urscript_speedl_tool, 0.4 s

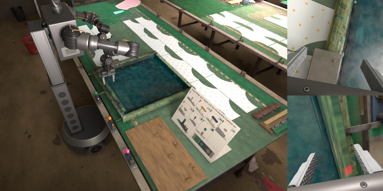R -296 1076 1269, -4 100 -3, -86 -5 -51, 72. L -272 1057 1667, 52 85 9, 48 -21 -85, 106. Base. Camera 1960, 0 70 71, 100 1 0

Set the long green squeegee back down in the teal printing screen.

speedl(in_tool([-0.002, -0.053, -0.063, -0.39, 0.00, -0.01]), a=5) # right
rq_move(88) # right
speedl(in_tool([0.000, 0.000, 0.000, 0.00, 0.00, 0.00]), a=5) # left
rq_move(9) # left
set_base([0.000, 0.000, 0.000])
